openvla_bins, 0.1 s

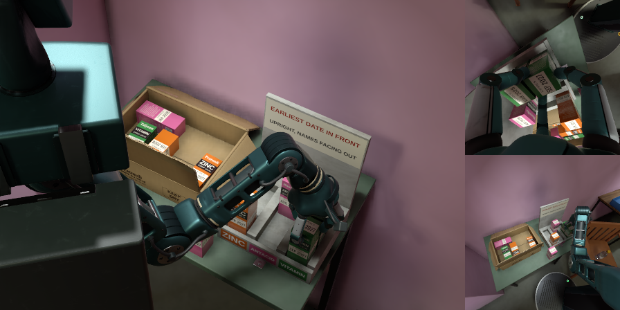R 155 150 1293, -2 64 76, -100 -3 0, 50, tips 0 -34 152, 27 15 152, -30 17 152. Camera 2002, 3 -65 -76

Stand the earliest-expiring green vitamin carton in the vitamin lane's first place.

128 128 128 128 128 128 60 128 124 129 131 131 129 124 133 130
